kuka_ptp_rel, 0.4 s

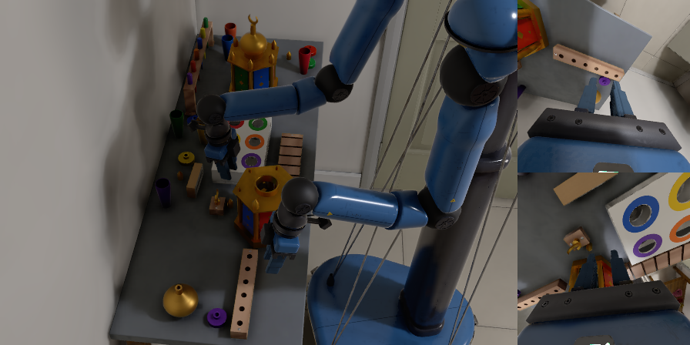R joints -7 14 81 2 -104 -140, 485 -157 106, -15 2 -99, -54 -84 7, 27. L joints -1 -7 120 0 -99 -3, 431 213 187, 24 0 -97, 6 100 2, 27. Torso joints 815. Base. Camera 592 1054 1404, -11 -67 -73, -99 16 0

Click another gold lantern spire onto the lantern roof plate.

R: PTP_REL {A1 -2.85, A2 2.30, A3 -6.74, A4 1.38, A5 2.58, A6 -12.49}
